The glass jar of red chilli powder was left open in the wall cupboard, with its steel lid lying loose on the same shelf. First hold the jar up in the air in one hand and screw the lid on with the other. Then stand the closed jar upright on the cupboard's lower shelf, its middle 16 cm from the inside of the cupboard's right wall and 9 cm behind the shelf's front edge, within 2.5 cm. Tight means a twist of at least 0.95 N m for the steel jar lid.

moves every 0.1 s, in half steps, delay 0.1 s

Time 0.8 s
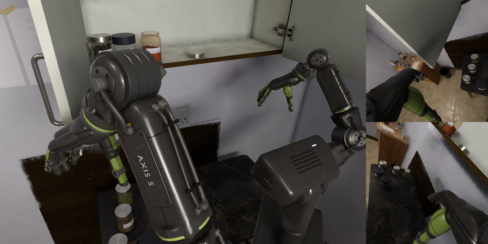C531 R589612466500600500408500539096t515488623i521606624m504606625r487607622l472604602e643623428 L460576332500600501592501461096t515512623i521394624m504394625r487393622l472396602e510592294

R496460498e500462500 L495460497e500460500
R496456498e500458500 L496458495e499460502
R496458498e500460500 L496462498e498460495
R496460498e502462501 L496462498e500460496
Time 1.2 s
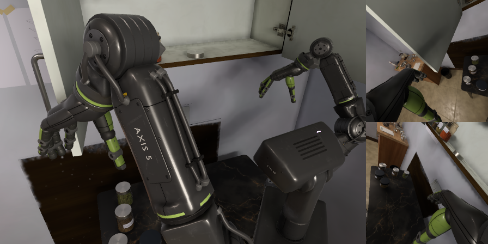C531 R589603466500600500408500539096t515488623i521606624m504606625r487607622l472604602e643614428 L459567332500600501592500461096t515512623i521394624m504394625r487393622l472396602e510583294

R496460498e500460500 L496460498e502460501
R496462498e502462501 L496462498e500460496
R496458498e500460500 L496460498e499460497
R496456498e500458500 L496458498e500460500
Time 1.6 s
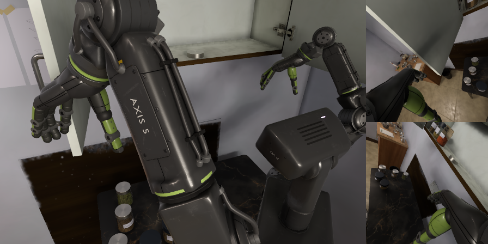C531 R589594466500600500408500538096t515488623i521606624m504606625r487607622l472604602e643605428 L459558332500600501592500461096t515512623i521394624m504394625r487393622l472396602e510574294

R496456498e500458500 L496458498e501458503
R496460498e502462501 L496462498e500460496
R496462498e502464501 L496464498e500460491
R496468498e504468500 L496470498e498462481
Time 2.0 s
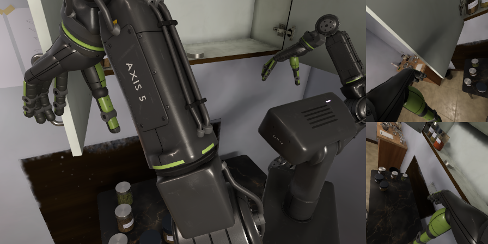C531 R589585466500600500408500538096t515488623i521606624m504606625r487607622l472604602e643596428 L459549332500600501592500461096t515512623i521394624m504394625r487393622l472396602e510565294

R497478496e506476501 L497478496e498470477
hold
R499496497
hold
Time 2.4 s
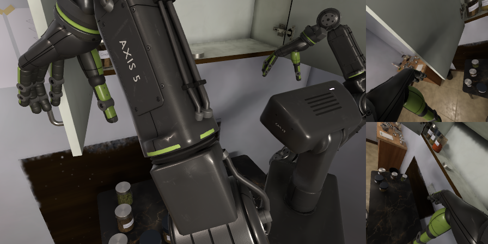C531 R588582466500600500408500538096t515488623i521606624m504606625r487607622l472604602e644591428 L459546332500600501592500461096t515512623i521394624m504394625r487393622l472396602e509559290

hold
hold
R497512496499502502500e507520513 L496512498505498498500
R498528495497506505500e516542522 L499528497513498497500
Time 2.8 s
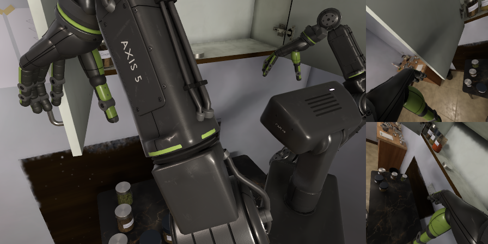C531 R589582466499600500408499539096t515488623i521606624m504606625r487607622l472604602e644592428 L459546332500600501592500461096t515512623i521394624m504394625r487393622l472396602e509559290

R499548493495510509500 L503548495522496496500
R502564492494512512500 L506564496530494493500
R502578492492514516500 L508578497538492492500e459570387
R502590492489518517500 L511592501543492491500e442596389
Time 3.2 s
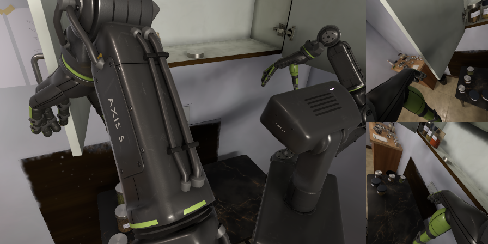C531 R589595465491600496411494546096t515488623i521606624m504606625r487607622l472604602e649604431 L461558333504598520594503465096t515512623i521394624m504394625r487393622l472396602e507565271

R500600491488520519500 L508602502546492490500e440614397
R500604491490520520500 L510606503548490491500e451626407
R500608491490520520500e520622461 L510606507548490491500e479572453
R503612490487520520500e499648479 L511598519546492490500e496602433
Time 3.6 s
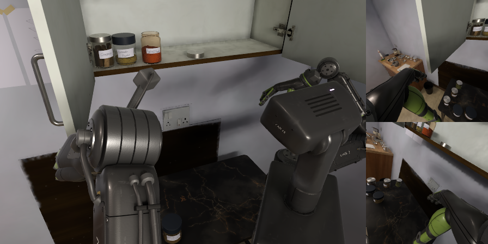C531 R588618463476597490420486559096t515488623i521606624m504606625r487607622l472604602e657627425 L464580335507584553596508474096t515512623i521394624m504394625r487393622l472396602e495589248

R504608493487520520500e478658491 L511582531545494492500e496590451
R500590496491518518500e464638491 L505556543533494492500
R499568497494514512500e463606490 L501526550521496495500
R499562497493512510500e444608509 L499520551516496495500
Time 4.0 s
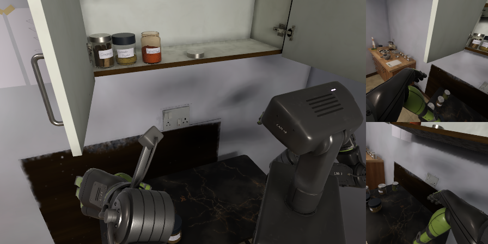C531 R588639461460591487432481571096t515488623i521606624m504606625r487607622l472604602e654659421 L467594343509566575598509481096t515512623i521394624m504394625r487393622l472396602e495606238

R496560495492512512500e412620536 L498516564521496495500
R485552494490514515500e383616552 L497512589525496495500
R468526497489518517500e402578546 L496512608525496495500
R450484501492518516500e470514523 L497510615528494494500
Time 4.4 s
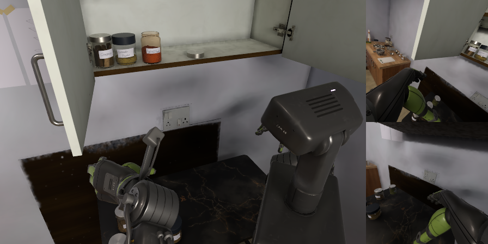C531 R585651460449585485442479579096t515488623i521606624m504606625r487607622l472604602e635685427 L467597360508552585599508486096t515512623i521394624m504394625r487393622l472396602e491602243

R438448502492516516500e523466521 L499508616528494494500
R430422500492514516500e530438547 L500506613530494495500
R428412501492514516500e517424572 L499506612530494495500
R423408501491516518500e507414582 L498508614530494493500e432518623
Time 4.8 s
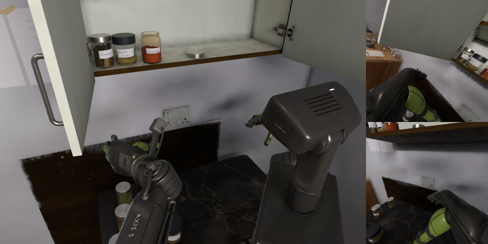C531 R571638460438577487455478587096t515488623i521606624m504606625r487607622l472604602e634681434 L467599386507534594599506491096t515512623i521394624m504394625r487393622l472396602e481593261

R423410501491516518500e495408583 L497508615530494493500e423560636
R423410501491516518500e482402583 L496508613530494493500e429590643
R423408501489516517500e468396580 L497506606528494494500e447604642
R425408497491514518500e455396574 L497506593525494495500e468604628
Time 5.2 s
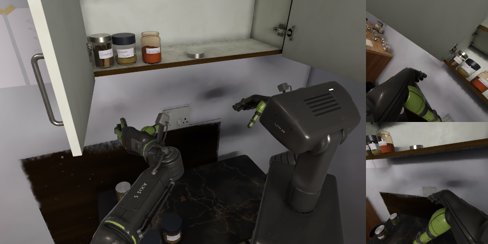C531 R554619461428569490468480593096t515488623i521606624m504606625r487607622l472604602e633660453 L467601412505514599600502495096t515512623i521394624m504394625r487393622l472396602e466603290

R426410496492514516500e444398566 L498504573521494495500e488592606
R428410496492516516500e432398557 L499502546515496497500e498572573
R426408496491516518500 L500500522e502546544
R426408496491516518500 L500498504504498500500
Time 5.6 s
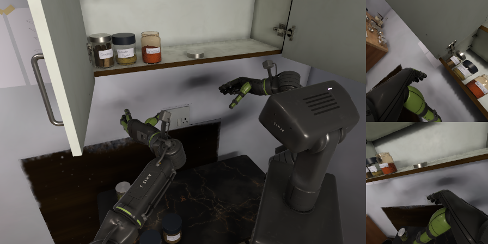C531 R537599462420559494481484597096t515488623i521606624m504606625r487607622l472604602e620637468 L466602428502501600600500498096t515512623i521394624m504394625r487393622l472396602e462623313

R426408496492516516500
R425410497492516516500e418418514
R427410498491516518500
R428408499491516518500
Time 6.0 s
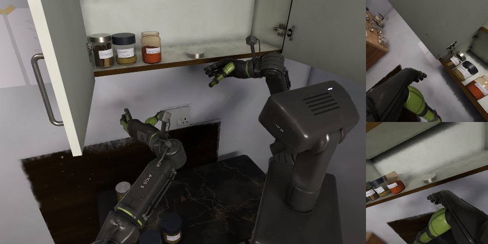C531 R520578462413549501495490599096t515488623i521606624m504606625r487607622l472604602e601616474 L466602428501500600600500499096t515512623i521394624m504394625r487393622l472396602e462625315

R427412498492514516500
R427412498494516517500
R430418505494514515500
R438432515494512512500e449456476
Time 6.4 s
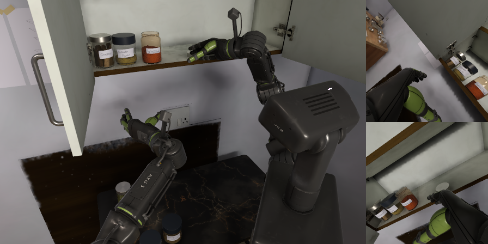C531 R503559463408538508507496600096t515488623i521606624m504606625r487607622l472604602e583600471 L466602428501500600600500499096t515512623i521394624m504394625r487393622l472396602e462625315

R447450533495508511500e466474483
R457468552498506508500e479494493
R467486564
R473496565
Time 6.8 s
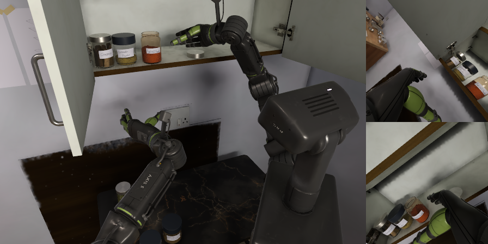C531 R492549472407533512513500599096t515488623i521606624m504606625r487607622l472604602e574593467 L466602428501500600600500499096t515512623i521394624m504394625r487393622l472396602e462625315

R480498553
R486498531
R493496514
hold
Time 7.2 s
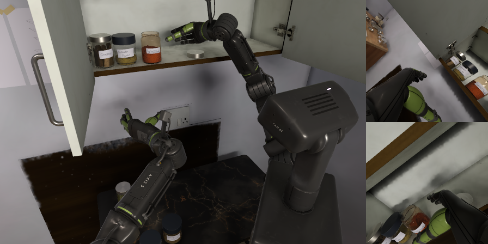C531 R487549483406533512513500599096t515488623i521606624m504606625r487607622l472604602e572595468 L466602428501500600600500499096t515512623i521394624m504394625r487393622l472396602e462625315

hold
hold
hold
hold
hold
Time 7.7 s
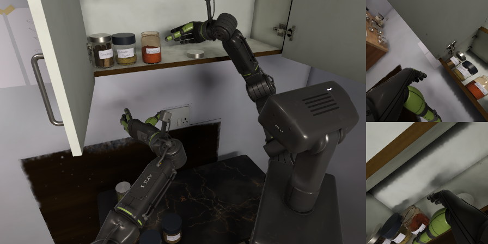C531 R487549483406533512513500599096t515488623i521606624m504606625r487607622l472604602e572595468 L466602428501500600600500499096t515512623i521394624m504394625r487393622l472396602e462625315

R502496492 L501496494
R502494492
L503496495
R503496495
hold
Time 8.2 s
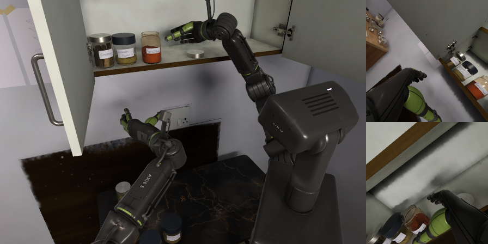C531 R487549483406533512513500599096t515488623i521606624m504606625r487607622l472604602e572595468 L466601428501500600600500499096t515512623i521394624m504394625r487393622l472396602e462625315

Rt500501500i500499500m500499500r500499500l500499500
R496500498t500505501i500498501r500495500l500497502
R487502498t500520504i500490503m500494501
R471508499t500509502i500494501m500498500
R454514501t500498500i500499500m500497500 L500498496
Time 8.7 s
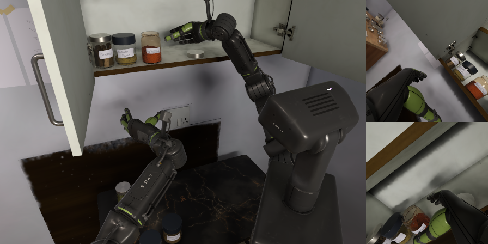C531 R486549483406533512513500599094t515495625i521602625m504604626r488602622l472602603e571595468 L466601428501500600600500499096t515512623i521394624m504394625r487393622l472396602e462625315

R446516504
R445516503e472498493
R449514503
R456508502
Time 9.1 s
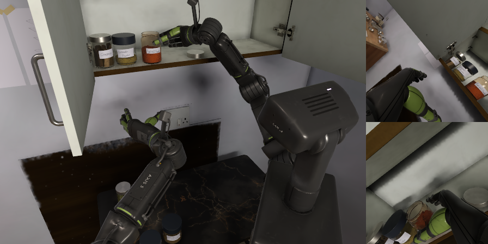C531 R474553484406533512513500599091t515493625i521597627m504602625r488602622l472601604e565595467 L466601428501500600600500499096t515512623i521394624m504394625r487393622l472396602e462625315

R468506501 L504496497500500500500
R479502498
R488502496i500505498
Ri500505498
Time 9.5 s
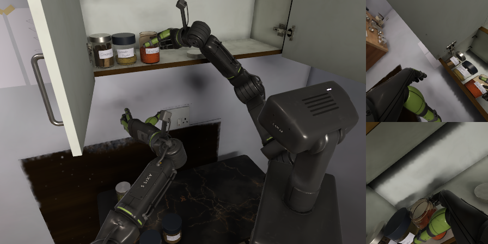C531 R467555486406533512513500599092t515493624i521598627m504602625r488602622l472601604e560595465 L466601428501500600600500499096t515512623i521394624m504394625r487393622l472396602e462625315

Ri500506497
Ri500506497
Ri500506497
Ri500503499
Ri500501500
R504496497 L502498496
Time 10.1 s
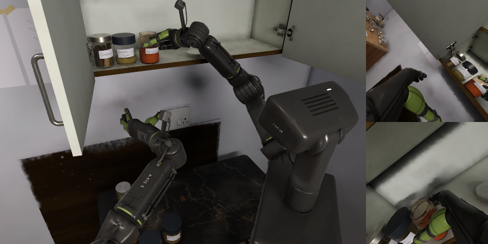C531 R466555485406533512513500599093t515493624i521600626m504602625r488602622l472601604e560595465 L466601428501500600600500499096t515512623i521394624m504394625r487393622l472396602e462625315

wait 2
R502496496
hold
Rt500506500i500496500m500493500r500493500l500495503
R498496495t500511500i500491500m500489500r500488500l501491504
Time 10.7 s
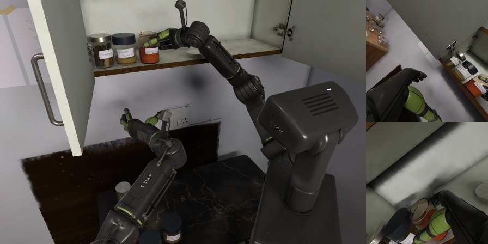C531 R466555486406533512513500599094t515493624i521601626m504602625r488602622l472601604e560595465 L466601428501500600600500499096t515512623i521394624m504394625r487393622l472396602e462625315

R496498494t500510500i500490500m500489500r500488500l501491504
R496498494t500509499i500491499m500488499r500488500l500492503
R496498494t500509500i500491500m500501500r500495500l500491502
Ri500499500m500499500r500499500l500498501
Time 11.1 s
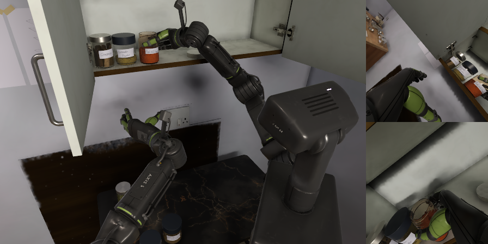C531 R466555485406533512513500599072t515503625i521590626m504590625r488589622l473591608e560595465 L466601428501500600600500499096t515512623i521394624m504394625r487393622l472396602e462625315

Rt501527499i500493501m500495500r500498500
Rt503542493i500483500m500488499r500495500
Rt503544491i500478499m500487499r500493500
Rt502544490i500476498m500484498l500498500
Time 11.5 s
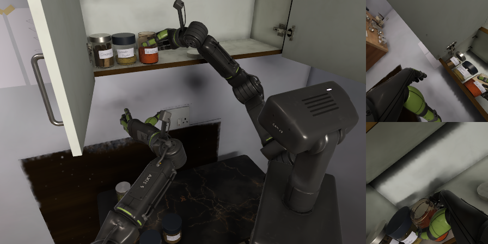C531 R465555485406533512513500599068t516507625i521589626m504591625r487589622l473589609e559595465 L466601428501500600600500499096t515512623i521394624m504394625r487393622l472396602e462625315

Rl500498500 L502498496
hold
hold
R503492495
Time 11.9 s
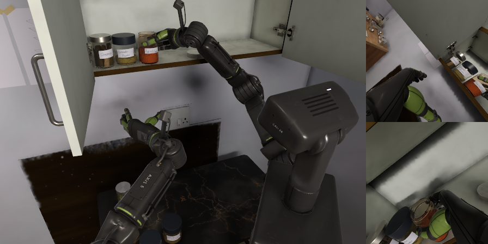C531 R465555485406533512513500599067t517508625i521589626m504591625r487589622l473584611e559595465 L466601428501500600600500499096t515512623i521394624m504394625r487393622l472396602e462625315

R504488488
R509480473
R516476452500498500500
R522476426500494500500
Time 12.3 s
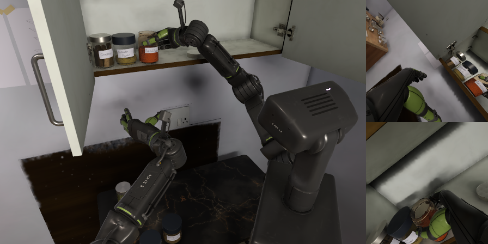C531 R466554484406533513513500599067t516508625i521589626m504591625r487589622l473584611e559594464 L466601428501500600600500499096t515512623i521394624m504394625r487393622l472396602e462625315

R526480410500492500500e508482493
R528492406500492500500t500543490m501484498r501492500e509486496
R524508414500492500500e506498501
R512534432500488500500e508516511
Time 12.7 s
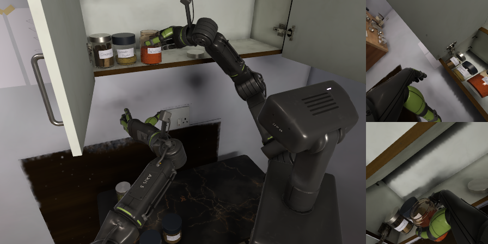C531 R471551466406533508509500600067t516508625i521589626m504591625r487589622l473584611e560591462 L466601427501500600600500499096t515512623i521394624m504394625r487393622l472396602e462625315

R501558449500484500500e511532522
R491578464500480500500e516546531
R488590471500478500500e518556534
R486596475500478500500e521560533
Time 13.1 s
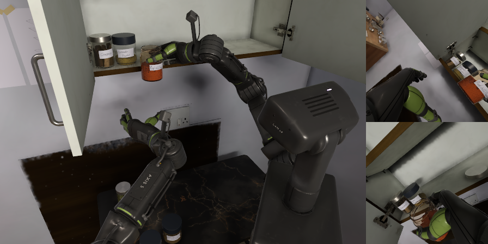C531 R471563454406533498497500600067t515508625i521589626m504591625r487589622l473584611e563597467 L466601428501500600600500499096t515512623i521394624m504394625r487393622l472396602e462625315

R486592475500478500500e522556527
R488584476501480498500e520548522
R490572479501484498500e518544518
R495548484500488500500e514530512
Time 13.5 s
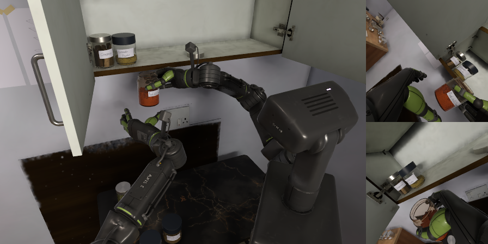C531 R468585449407533482481500598067t515508625i521589626m504591625r487589622l473584611e568609473 L466601428501500600600500499096t515512623i521394624m504394625r487393622l472396602e462625315

R497530489500492500500
R499512493
hold
hold
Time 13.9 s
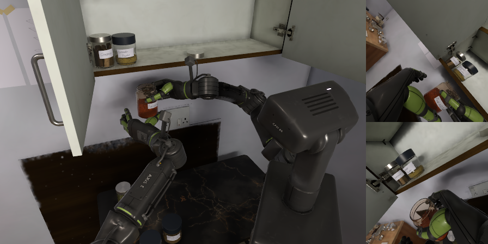C531 R467593447409533476475500597067t515508625i521589626m504591625r487589622l473584611e570613475 L466601428501500600600500499096t515512623i521394624m504394625r487393622l472396602e462625315

hold
L502498510t500499500i500501500m500501500r500501500l500501500e502514517
L502498526e507524535
Rt503543490i499476498r501493500l499504499 L500498547
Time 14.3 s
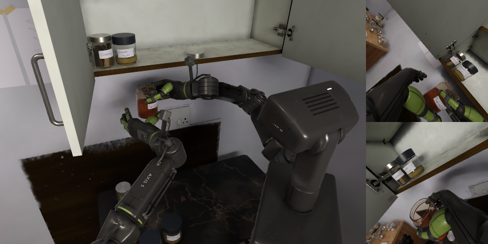C531 R467593447409533477475500597067t515508625i521589626m504591625r487589622l473584611e570613475 L466601430501500600600500499096t515511623i521395624m504394625r487394622l472397603e462626316

L500498565l500499500
L501498568
L502498562e524494555
L502498548e522486545
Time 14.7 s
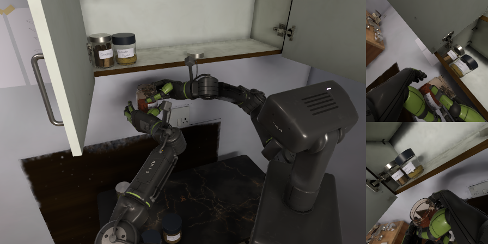C531 R467593447409533477475500597067t515508625i520589626m504591625r487589622l473587610e570613475 L466602444501500600600500499096t515511623i521395624m504395625r488394622l472396602e466628328

L503496538e518482534
L503496524e513480523
L502496514e509482514
Le505490507
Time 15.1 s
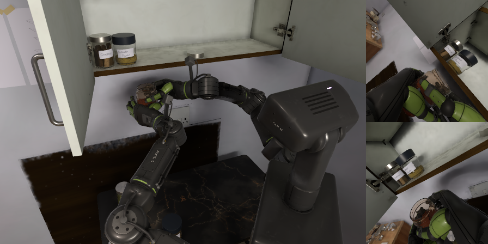C531 R467593447409533477475500597067t515508625i520589626m504591625r487589622l473587610e570613475 L466601453501500600600500499096t515511623i521395624m504395625r488394622l472396602e470624335

hold
hold
hold
hold
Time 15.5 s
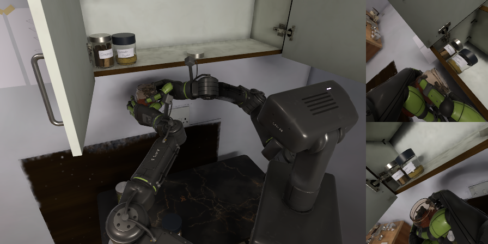C531 R467593447409533477475500597067t515508625i520589626m504591625r487589622l473587610e570613475 L466601453501500600600500499096t515511623i521395624m504395625r488394622l472396602e470623336

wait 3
Lt500499501i500501501m500501500r500501500l500501500
Lt500490501i500509501m500505500r500505500l500503502
Lt500491501e502490501
Li500506500m500505500r500505500
L502496496t500494500i500504500m500505500r500505500l500502501
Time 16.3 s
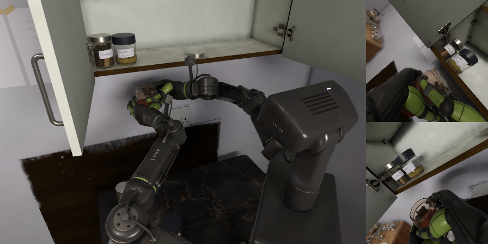C531 R467593447409533477475500597067t515508625i520589626m504591625r487589622l473587610e570613475 L466602453501500600600500499088t515504624i521403626m504399625r488398622l472398604e470622336

Lt500494500i500505500m500505500r500505500l500503502
Lt500494500i500505500m500505500r500505500
Lt500493500i500505500m500505500r500505500l500503501
Lt500493500i500505500m500505500r500505500l500498499
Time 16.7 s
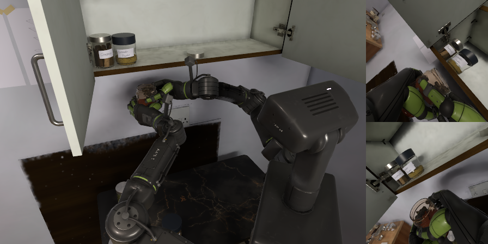C531 R467593447409533477475500597067t515508625i520589626m504591625r487589622l473587610e570613475 L466602453501500600600500499076t515498624i521409625m504404625r488404622l472401605e470622336

Lt500498500i500505500m500505500r500505500
Li500505500m500505500r500505500
Lt500501500i500505500m500505500r500505500
Li500501500m500505500r500505500
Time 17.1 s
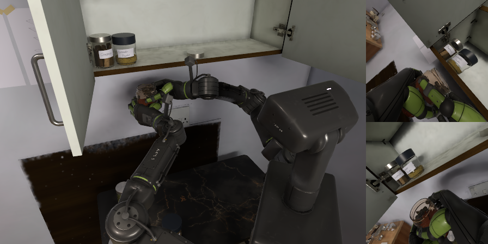C531 R467593447409533477475500597067t515508625i520589626m504591625r487589622l473587610e570613475 L466602453501500600600500499067t515494624i521415625m504411625r488411622l472400605e470622336

Li500499500m500505500r500505500
Lm500505500r500505500
Lm500505500r500505500
Lm500505500r500505500
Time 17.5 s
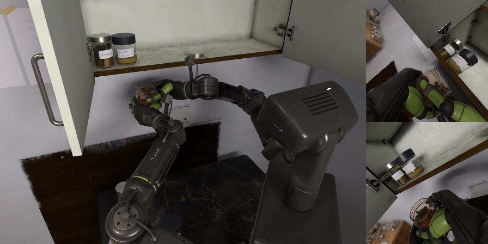C531 R467593447409533477475500597067t515508625i520589626m504591625r487589622l473587610e570613475 L466602453501500600600500499064t515495624i521415625m504417625r488417622l472400605e470622336

Lm500505500r499500500
Lm500505500r500499500
Lt500489500i500505500m500502499r500501500l500501500
Lt502472497i500514499m500506498r500503500
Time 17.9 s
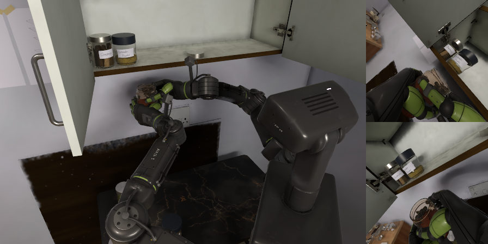C531 R467593447409533477475500597067t515508625i520589626m504591625r487589622l473587610e570613475 L466601453501500600600500499062t515495624i521415625m504421626r487418622l472400605e470622336

Lt503457491i500521497m500510497r500505499l500503501
Lt503454488i499524496m500514497r500506499l500504502
Lt503456488i499523496m500515497e502492501
Lr501506500
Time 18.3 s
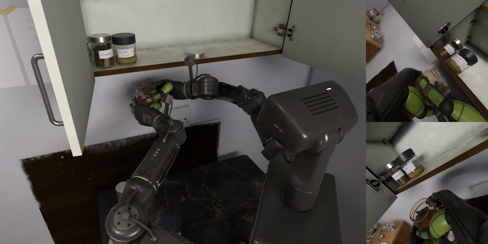C531 R467593447409533477475500597067t515508625i521589626m504591625r488589622l473587610e570613474 L466602453501500600600500499052t517488623i521420624m504422625r487420621l472403606e470622336

Lt503456487i500523496m500515496e501490498
Li500524496
hold
hold
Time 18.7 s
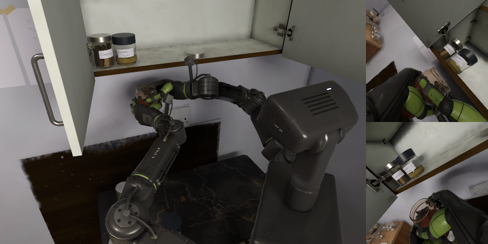C531 R466593447409533477475500597067t515508625i521589626m504591625r488589622l473587610e570613474 L466602453501500600600500499051t517488623i520420624m504423625r488420622l471403606e470619335

hold
R504496497
hold
hold
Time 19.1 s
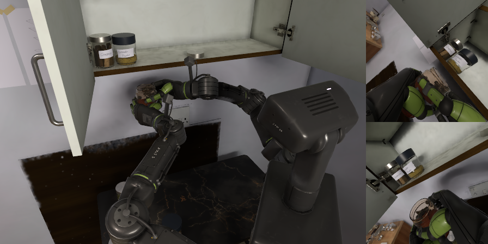C531 R466593447409533477475500597067t515508625i521589626m504591625r488589622l473587610e570613474 L466602453501500600600500499051t517488623i520420624m503423625r488420622l471403606e470619335

hold
hold
hold
Rt502531495i499484499m500489499r501495500
